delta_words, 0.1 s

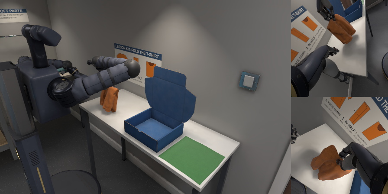R -245 535 1255, -2 100 -2, 57 3 82, 0, tips 15 44 122, 17 60 125, 3 57 125, -13 52 122, -28 54 109. L -453 616 1371, 16 99 -5, -96 16 21, 96, tips 15 12 123, 21 -106 124, 4 -106 125, -12 -107 122, -28 -101 104. Base. Camera 1549, 1 44 90, 100 -1 0

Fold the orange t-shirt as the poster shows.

R right 2 up 15 near 8 ccw 2t505526486i502479492m502491496r500500500l501499500 L right 0t500500500i500500500m500500500r500499500l499497498 B500500500
